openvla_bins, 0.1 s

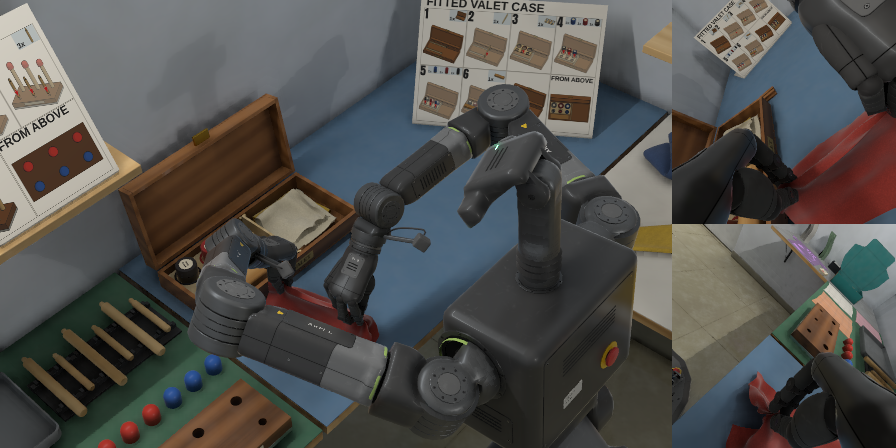R 38 175 1864, 3 73 68, -55 58 -60, 0, tips 14 34 125, 23 47 125, 6 48 126, -10 41 57, -22 41 51. L -101 116 1935, 5 71 70, -55 61 -57, 0, tips 15 -37 125, 23 -49 125, 7 -48 126, -10 -41 57, -21 -40 52. Base. Camera 1496, -5 -72 -69

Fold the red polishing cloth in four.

129 123 122 128 130 130 0 128 128 128 128 128 128 128 128 128 128 128 128 128 128 128 129 122 124 127 132 130 1 128 128 128 128 128 128 128 128 128 127 127 128 128 127 127 128 128 128
